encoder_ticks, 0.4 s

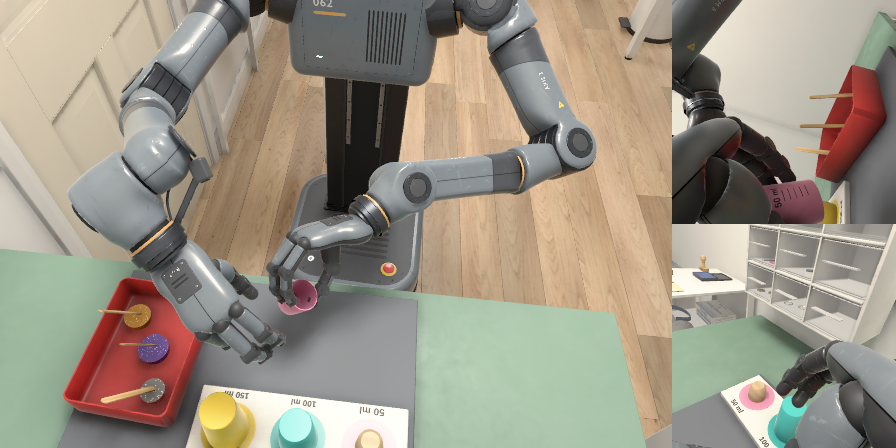R joints 64 33 -27 74 80 -73 12, 703 -45 182, -19 44 -88, 83 55 10, 65, tips 17 6 124, 27 87 125, 6 87 125, -13 40 66. L joints 38 44 -49 114 14 -30 9, 626 -17 117, 73 -20 -65, -22 84 -50, 35, tips 17 -19 123, 26 -69 124, 6 -71 125, -14 -65 121. Torso joints 510. Camera 976 98 752, -60 -10 -79, -17 99 0
2775,2424,1745,2887,2957,1213,2180,65,17,6,124,27,87,125,6,87,125,-13,40,66,2480,2544,1493,3348,2211,1703,2148,35,17,-19,123,26,-69,124,6,-71,125,-14,-65,121,510

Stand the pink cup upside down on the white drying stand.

2767,2397,1753,2883,2970,1137,2589,65,17,6,124,28,87,125,6,87,125,-13,40,66,2275,2349,1726,3345,2082,1746,2338,20,19,-35,120,25,-60,122,6,-64,123,-14,-64,121,510
